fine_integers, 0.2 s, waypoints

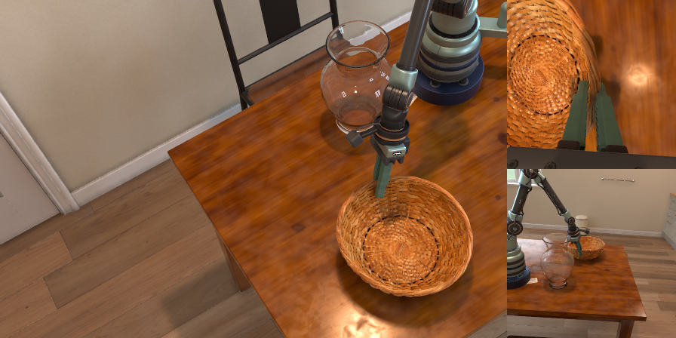R 391 -100 77, 32 -8 -94, -82 -52 -23, 8. Camera 1135 -10 1306, -50 -25 -83, -25 96 -13
39052,-9956,7748,-26192,14877,-4961,847

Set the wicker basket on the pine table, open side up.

39086,-9429,6775,-26164,14810,-5004,0
